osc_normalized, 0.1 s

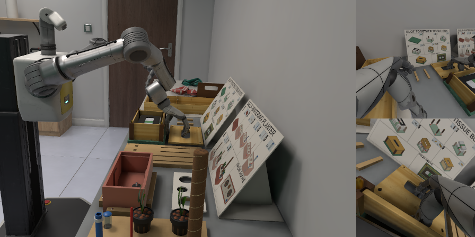R 640 -33 22, 0 0 -100, 99 -11 0, 53, tips 12 13 134, 25 82 135, 6 83 135, -11 83 131. L 553 301 176, -6 -58 -81, -99 12 -1, 104, tips 8 13 132, 25 -114 134, 7 -114 134, -11 -116 130. Base. Camera 492 -1413 539, 11 95 -30, 99 -9 5

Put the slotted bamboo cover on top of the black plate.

[0.001, 0.001, 0.003, 0.000, 0.000, 0.000, 0.26, 0.000, 0.000, 0.000, 0.000, 0.000, 0.000, 0.000, 0.000, 0.000, 0.000, 0.000, 0.000, 0.000, 0.000, 0.000, 0.000, 0.000, 0.000, -1.00, 0.000, 0.000, 0.000, 0.000, 0.000, 0.000, 0.000, 0.000, 0.000, 0.000, 0.000, 0.000, 0.000, 0.000, 0.000]
